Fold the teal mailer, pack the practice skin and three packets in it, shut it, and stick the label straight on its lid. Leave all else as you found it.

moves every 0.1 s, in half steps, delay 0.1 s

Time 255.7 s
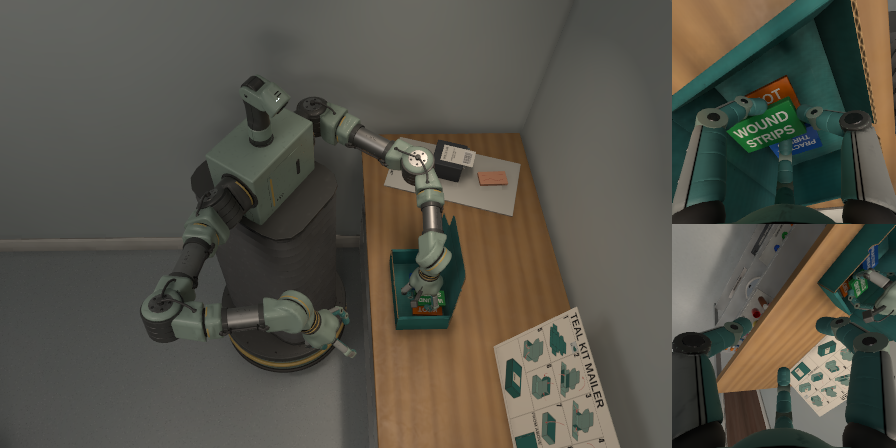C555 R500818386546588509587453516081t500451646i542524647m458524647e402765379 L562859435500600500400500498043t500524643i529487645m472486645e555786505

L499520504500500500500
hold
hold
hold
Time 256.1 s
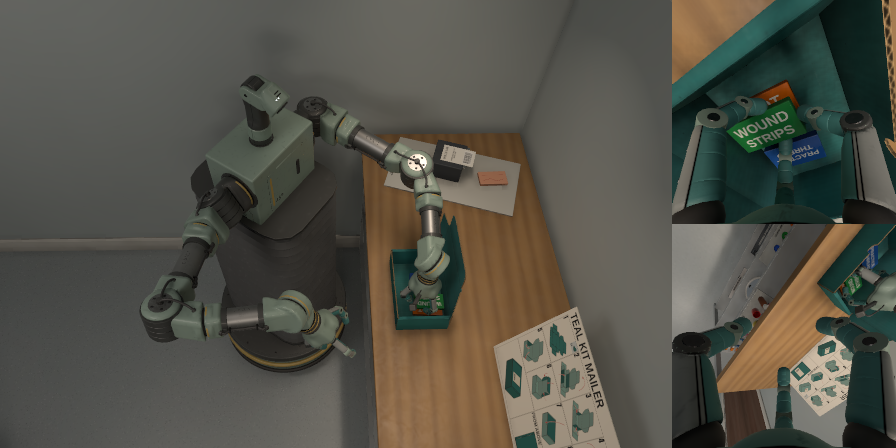C555 R500818385546588509587453516081t500451646i542524647m458524647e402766379 L562863435500600500400500498043t500524643i529487645m472486645e555789504

L499496504
hold
Lm521505493
Li477504492
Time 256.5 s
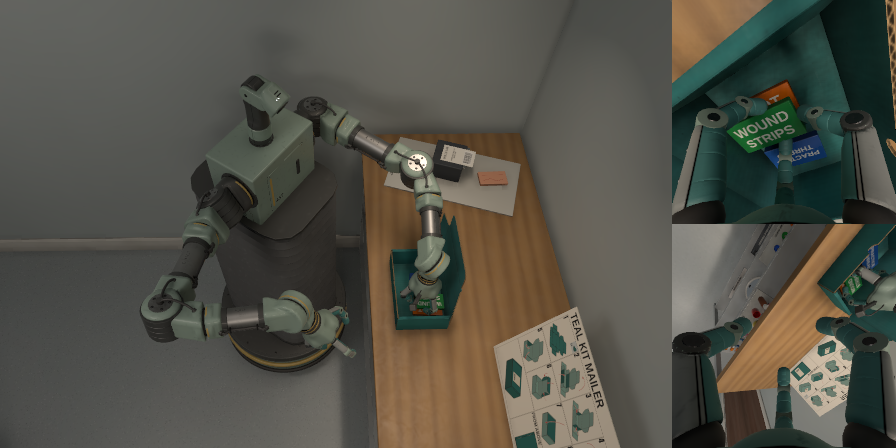C555 R500818386546588509587453516081t500451646i542524647m458524647e402765379 L562863435500600500400500498043t500525643i529487645m472486645e555789505

L501496504
hold
Lm521505492
hold
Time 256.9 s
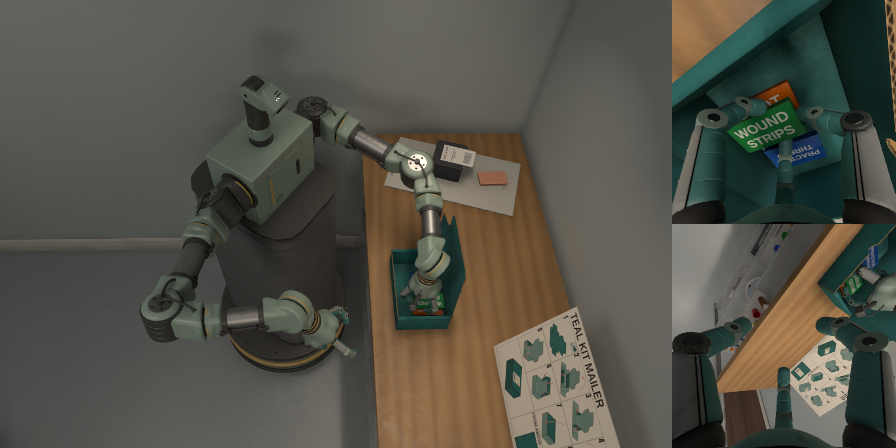C555 R500818385546588509587453516081t500451646i542524647m458524647e402765379 L562863435500600500400500498043t500524643i529487645m471486646e555789505

hold
Lt500498500i489503497m511503497
L499498504t500501500i499500500m500500501
Lt500502500i501499500m499499500
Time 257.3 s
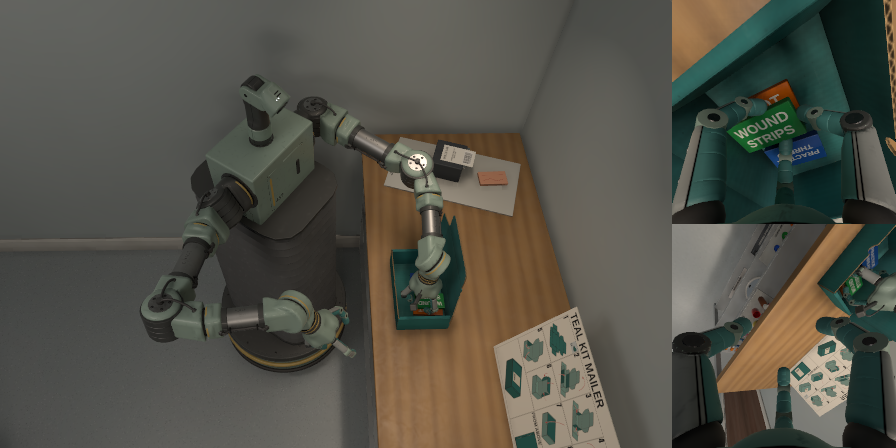C555 R500818386546588509587453516081t500451646i542524647m458524647e402765379 L563863436500600500400500498043t500524643i529487646m471486646e555789505

Lt500503500i502498500m498498500
Lt500503500i503498500m498498499
Lt500510501i506495500m494495500
Lt500518502i513490500m488491500
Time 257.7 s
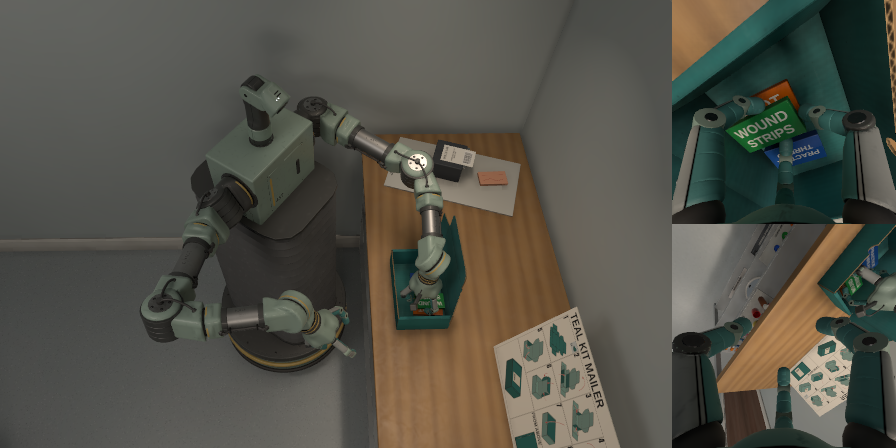C555 R500818386546588509587453516081t500451646i542524647m458524647e402765379 L563863436500600500400500498049t500528643i532485646m468485646e555789505

Lt500517503i510492501m490492501
Lt500512502i506495500m494495500
Lt500506501i501498500
Li500499500m500499500
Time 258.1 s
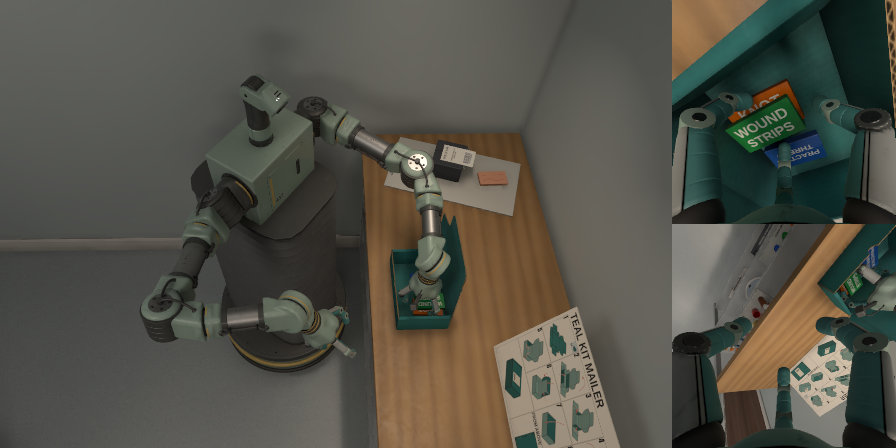C555 R500818386546588509587453516081t500451646i542524647m458524647e402765379 L563863436500600500400500498079t500546646i542477647m458477647e555789505

hold
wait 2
L499486504
L499470504
L499436504
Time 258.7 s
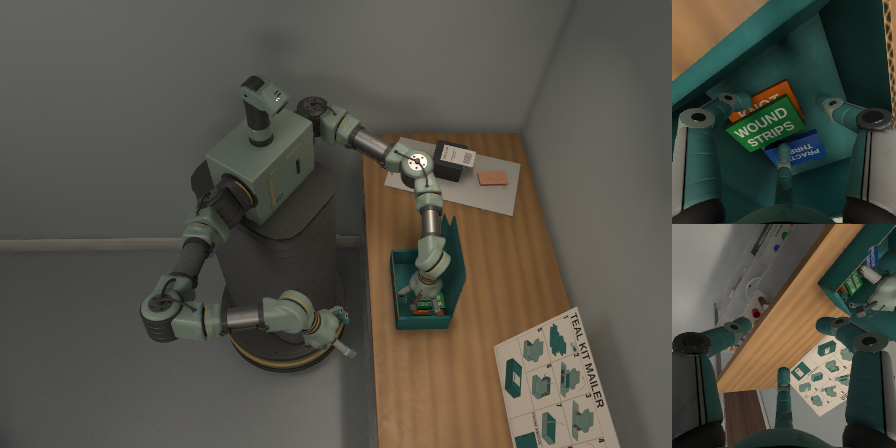C555 R500818386546588509587453516081t500451646i542524647m458524647e402766379 L563862436500600500400500498081t500548646i542476647m458476647e555789505

L497402504
L491382521
L479384553
L477410567
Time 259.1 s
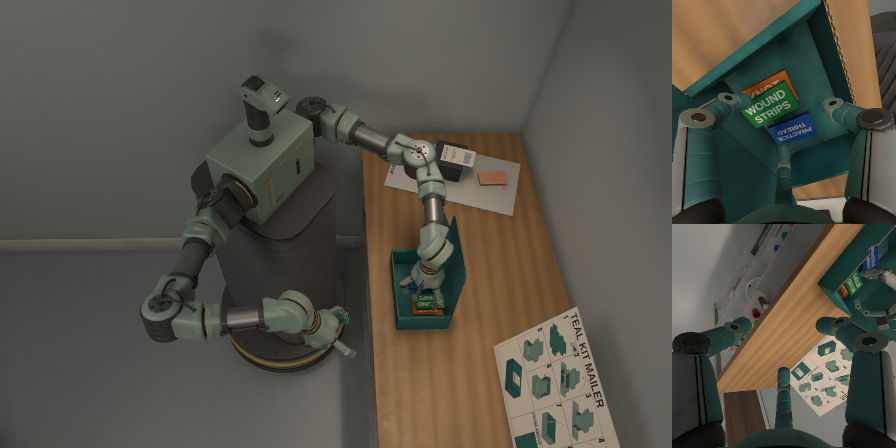C555 R500818385546588509587453516081t500451646i542524647m458524647e402765379 L562847437500600500400500498081t500548646i542476647m458476647e556780506

L484446552
hold
L496494510
hold
